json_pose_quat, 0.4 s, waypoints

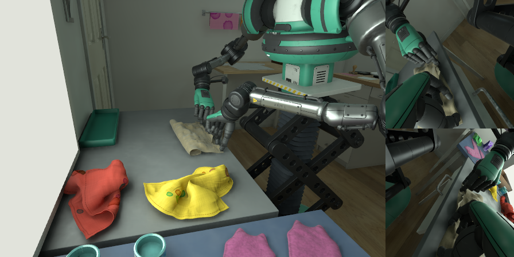R 310 -116 740, 14 -1 -99, -2 100 -1, 29, tips 15 16 124, 15 76 125, 7 44 74, -10 41 66, -21 39 60. L 307 63 740, 14 0 -99, -1 100 0, 16, tips 15 -25 124, 15 -69 125, 6 -43 72, -10 -41 64, -22 -39 58. Base. Camera 562 718 1089, -22 -89 -39, -97 23 2
{"right": {"position": [0.310, -0.116, 0.740], "rotation": [0.072, -0.008, 0.997, -0.004], "gripper": 0.029, "thumb": [0.015, 0.016, 0.124], "index": [0.015, 0.076, 0.125], "middle": [0.007, 0.044, 0.074], "ring": [-0.010, 0.041, 0.066], "little": [-0.021, 0.039, 0.060]}, "left": {"position": [0.307, 0.063, 0.740], "rotation": [0.072, -0.005, 0.997, -0.001], "gripper": 0.016, "thumb": [0.015, -0.025, 0.124], "index": [0.015, -0.069, 0.125], "middle": [0.006, -0.043, 0.072], "ring": [-0.010, -0.041, 0.064], "little": [-0.022, -0.039, 0.058]}, "base": [0.000, 0.000, 0.000]}

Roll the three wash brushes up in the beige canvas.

{"right": {"position": [0.307, -0.119, 0.760], "index": [0.015, 0.077, 0.125], "ring": [-0.010, 0.040, 0.066], "little": [-0.021, 0.039, 0.059]}, "left": {"position": [0.305, 0.074, 0.760], "rotation": [0.078, -0.005, 0.997, 0.000], "gripper": 0.025, "thumb": [0.015, -0.019, 0.124], "index": [0.015, -0.074, 0.125], "middle": [0.006, -0.043, 0.074], "ring": [-0.010, -0.040, 0.066], "little": [-0.021, -0.039, 0.059]}}
